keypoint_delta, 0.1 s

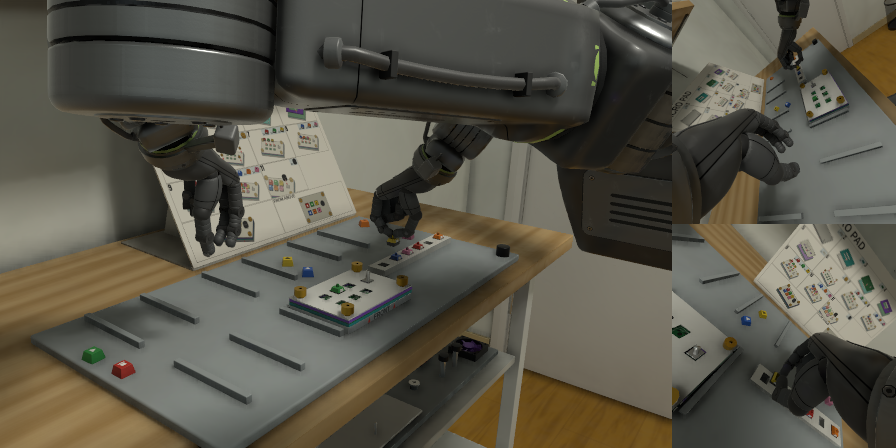R 93 294 880, 0 100 0, -78 0 62, 0, tips 15 32 90, 16 44 92, 6 37 52, -8 34 48, -17 32 45. L -123 222 640, 0 100 0, -32 0 -95, 21, tips 13 -23 104, 20 -56 106, 5 -57 105, -9 -34 55, -18 -33 50. Base. Camera 361, 1 30 95, 100 -3 0

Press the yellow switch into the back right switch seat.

R465500443499499500499499500t501506496i501494496m500500500r500500500l500501500 L500500499498500497501500505t500500500i500500500m500500500r500500500l501500499 B500500500
